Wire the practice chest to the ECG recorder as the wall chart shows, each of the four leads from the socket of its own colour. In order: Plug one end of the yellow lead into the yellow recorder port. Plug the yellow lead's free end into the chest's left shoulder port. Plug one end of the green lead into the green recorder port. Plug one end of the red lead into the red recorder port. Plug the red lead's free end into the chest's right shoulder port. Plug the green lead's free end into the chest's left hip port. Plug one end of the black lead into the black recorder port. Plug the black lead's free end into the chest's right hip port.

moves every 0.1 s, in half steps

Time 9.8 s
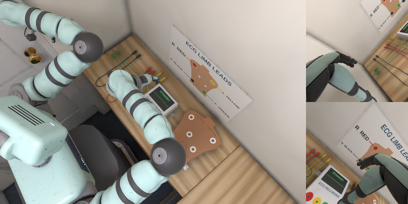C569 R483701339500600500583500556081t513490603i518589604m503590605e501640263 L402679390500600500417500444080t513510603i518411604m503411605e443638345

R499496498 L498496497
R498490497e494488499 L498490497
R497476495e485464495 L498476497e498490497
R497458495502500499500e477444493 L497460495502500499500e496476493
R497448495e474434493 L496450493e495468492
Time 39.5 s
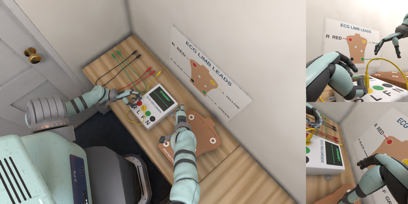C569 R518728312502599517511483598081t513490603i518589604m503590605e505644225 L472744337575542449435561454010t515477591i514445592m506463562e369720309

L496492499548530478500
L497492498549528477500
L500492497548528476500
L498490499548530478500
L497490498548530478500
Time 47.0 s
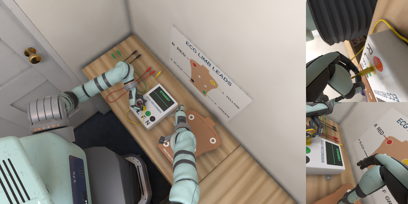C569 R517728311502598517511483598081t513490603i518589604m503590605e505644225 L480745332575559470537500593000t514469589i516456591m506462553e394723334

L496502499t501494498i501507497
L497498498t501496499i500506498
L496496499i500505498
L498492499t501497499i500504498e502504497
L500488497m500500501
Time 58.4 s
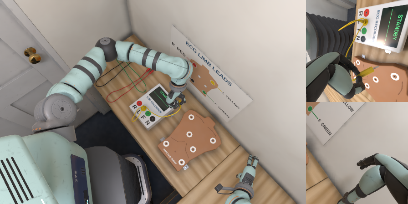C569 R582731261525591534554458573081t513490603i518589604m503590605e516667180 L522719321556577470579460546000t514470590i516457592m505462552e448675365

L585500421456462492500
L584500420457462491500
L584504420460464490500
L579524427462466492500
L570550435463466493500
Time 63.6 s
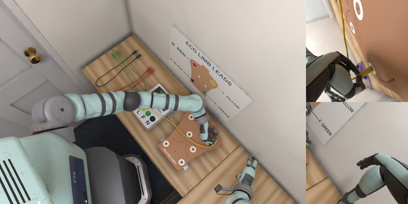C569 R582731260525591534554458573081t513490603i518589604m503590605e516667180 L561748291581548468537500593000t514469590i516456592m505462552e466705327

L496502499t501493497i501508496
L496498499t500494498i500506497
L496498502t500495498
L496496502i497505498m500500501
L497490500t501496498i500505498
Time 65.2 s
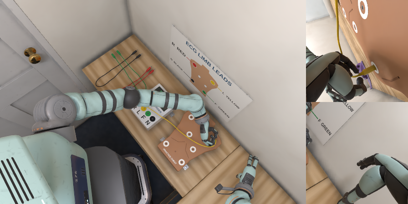C569 R582731261525591534554458573081t513490603i518589604m503590605e516667179 L561747291581549468537500593007t514475591i515447591m505464561e465705329

Lm500500503
hold
L494496501
L480492507m500499501
L463482513
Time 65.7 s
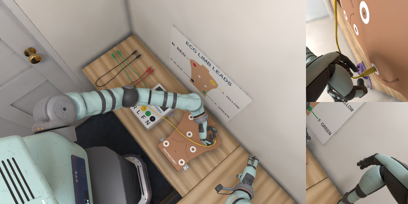C569 R582731260525591534554458573081t513490603i518589604m503590605e516667179 L558746292581549468537500593010t514477591i514444592m505464563e463706331

L457458515
L454434518503502502500m500500499
L451418529507504510500i500501500
L446414542514508518500
L433434560518510523500e477430578
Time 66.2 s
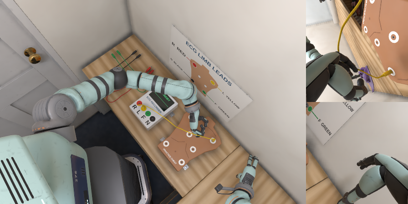C569 R582731261525591534554458573081t513490603i518589604m503590605e516667179 L545728301575559470540495592010t514477591i514445592m505463563e453700349

L421462576519510524500e465432571
L415482584520510527500
L413494585521510528500
L414500586523512529500
L415500584525512531500
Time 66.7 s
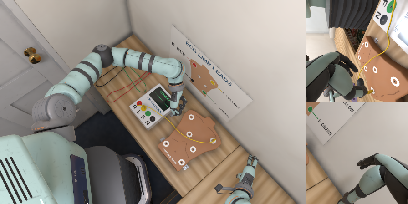C569 R582731261525591534554458573081t513490603i518589604m503590605e516667180 L521726324555581479550488586010t514477591i514445592m505463563e441683365

L415500584525512533500
L415498584525512533500
L415498584526510532500
L415500584528512533500
L415500581527512535500
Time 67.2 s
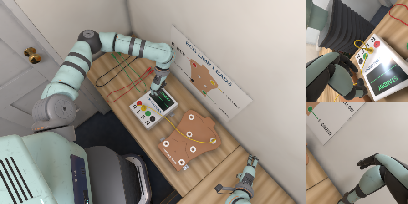C569 R582731261525591534554458573081t513490603i518589604m503590605e516667180 L497728348527596496562485577010t514477591i514445592m505463563e432669372

L417500583528512533500
L415500584528512533500
L414500583526510532500
L414502583526510532500
L414502583526512532500
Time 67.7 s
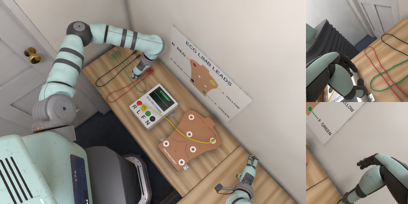C569 R582731261525591534554458573081t513490603i518589604m503590605e516667180 L472729371499598519574488566010t514477591i514445592m505463563e425660375

L415504584526510532500
L417510583525510531500
L420528578524510528500
L425548571523510527500
L438568556519508524500
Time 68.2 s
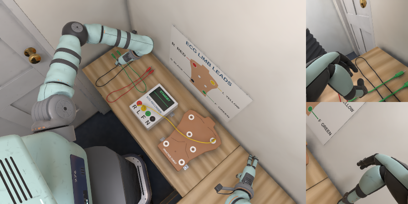C569 R582731261525591534554458573081t513490603i518589604m503590605e516667180 L450738393476589540582496558010t514477591i514445592m505463563e421661375

L452578544519508521500
L463574533515506516500
L473564523512506511500
L480550517507504508500
L484536511
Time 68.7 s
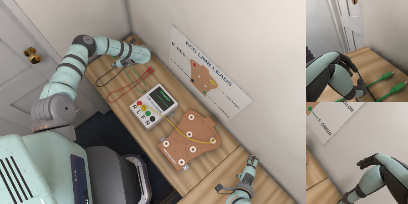C569 R582731261525591534554458573081t513490603i518589604m503590605e516667180 L442755401468581549584501554010t514477591i514445592m505463563e424676372

L491518506
hold
hold
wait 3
L498496496
hold
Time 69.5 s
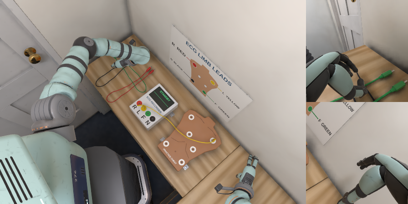C569 R582731261525591534554458573081t513490603i518589604m503590605e516667180 L441757402468581549584500554010t514477591i514445592m505463563e424678372

hold
hold
L492502514500502500500
L485510531500506500500
L482514539501508498500
L480516540501506498500
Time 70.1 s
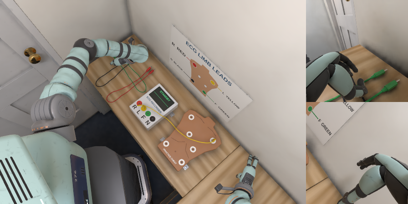C569 R582731261525591534554458573081t513490603i518589604m503590605e516667180 L439760408470581550586500551010t514477591i514445592m505463563e423680371

L485520531500504500500
L487522521500504500500
L492520511
L494514505501500498500
L490506500501490498500
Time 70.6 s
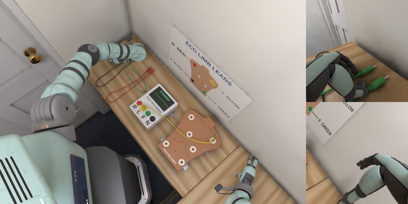C569 R582731261525591534554458573081t513490603i518589604m503590605e516667180 L436766414471581551587500549010t514477591i514445592m505463563e425686369

L486500499502480501500
L490502497500484500500
L495504496
L497504498
Li500499500
